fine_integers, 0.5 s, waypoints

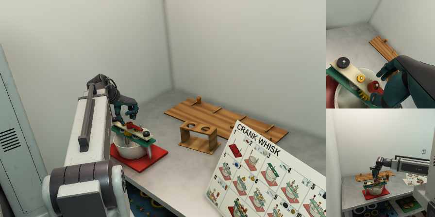R 379 496 1037, -1 -4 -100, 96 26 -2, 39, tips 15 20 122, 24 74 123, 6 74 123, -8 31 77, -18 32 69. Base. Camera -60 -632 1701, 42 78 -47, 84 -53 -11
37946,49641,103730,18951,24851,-528,3866,1528,2039,12237,2397,7390,12322,629,7421,12272,-837,3141,7722,-1788,3239,6865,0,0,0

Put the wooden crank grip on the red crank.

37896,49638,105985,18938,24851,-532,3904,1548,2048,12239,2393,7397,12321,631,7456,12276,-839,3139,7776,-1794,3265,7030,4,-22,0
